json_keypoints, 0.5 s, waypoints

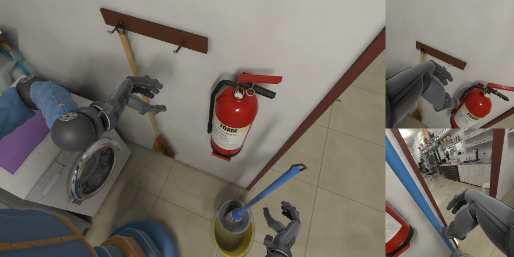R 665 -278 1142, 37 69 -62, 88 -47 0, 45, tips 17 16 124, 26 77 124, 6 78 125, -15 78 121. L 542 126 1472, 73 -34 -60, -43 -90 -1, 45, tips 17 -16 124, 26 -78 125, 6 -78 124, -15 -78 121. Camera 401 -185 1944, 28 35 -89, 75 -66 -2
{"right": {"points": [620.6, -361.4, 1216.1, 636.0, -262.8, 1141.8, 693.7, -293.5, 1141.9], "thumb": [16.8, 15.8, 123.5], "index": [26.3, 77.3, 124.5], "middle": [5.6, 78.0, 124.6], "ring": [-15.4, 78.5, 121.1]}, "left": {"points": [455.2, 166.9, 1543.8, 528.3, 96.7, 1471.6, 556.1, 156.0, 1471.9], "thumb": [16.8, -15.8, 123.6], "index": [26.3, -77.8, 125.0], "middle": [5.6, -77.8, 124.3], "ring": [-15.4, -78.0, 121.0]}}

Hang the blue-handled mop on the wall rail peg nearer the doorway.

{"right": {"points": [642.3, -321.8, 1191.3, 662.4, -225.8, 1117.0, 710.5, -251.3, 1117.1], "thumb": [16.8, 20.8, 123.5], "index": [26.3, 72.3, 124.5], "middle": [5.6, 73.1, 124.5], "ring": [-15.1, 70.7, 121.1]}, "left": {"points": [455.1, 166.9, 1543.8, 528.2, 96.7, 1471.6, 556.1, 156.1, 1471.9], "thumb": [16.9, -15.9, 123.6], "index": [26.1, -78.0, 125.0], "middle": [5.6, -77.9, 124.3], "ring": [-15.1, -78.2, 121.0]}}
